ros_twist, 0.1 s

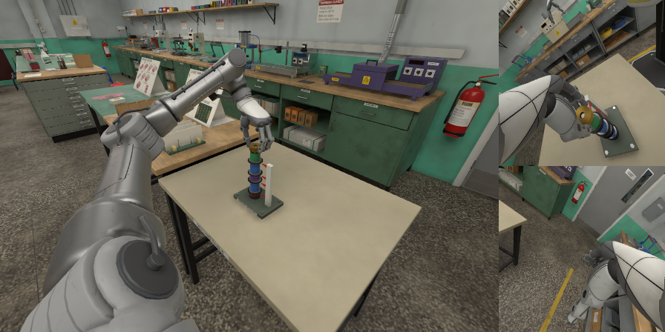R 578 -310 1107, 0 0 -100, 100 0 0, 104, tips 9 -10 133, 25 112 135, 7 113 135, -11 113 131. L 554 544 983, 2 -1 -100, -17 98 -1, 35, tips 14 -24 134, 26 -75 135, 7 -76 135, -11 -45 62. Base. Head 49 32. Camera 114 69 1310, 56 64 -53, 75 -66 0

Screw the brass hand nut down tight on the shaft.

right_twist: {linear: {x: 0.000, y: -0.004, z: -0.001}, angular: {x: 0.00, y: 0.00, z: 0.00}}
right_gripper: {position: 0.104}
right_thumb: {thumb_x: 0.000, thumb_y: 0.000, thumb_z: 0.000}
right_index: {index_x: 0.000, index_y: 0.000, index_z: 0.000}
right_middle: {middle_x: 0.000, middle_y: 0.000, middle_z: 0.000}
right_ring: {ring_x: 0.000, ring_y: 0.000, ring_z: 0.000}
left_twist: {linear: {x: -0.003, y: -0.003, z: 0.001}, angular: {x: -0.01, y: -0.02, z: 0.92}}
left_gripper: {position: 0.036}
left_thumb: {thumb_x: 0.000, thumb_y: 0.017, thumb_z: -0.001}
left_index: {index_x: 0.000, index_y: -0.010, index_z: 0.000}
left_middle: {middle_x: 0.000, middle_y: -0.010, middle_z: 0.000}
left_ring: {ring_x: 0.000, ring_y: 0.000, ring_z: 0.000}
cmd_vel: {linear: {x: 0.000, y: 0.000}, angular: {z: 0.00}}
head: {pan: 0.00, tilt: 0.00}
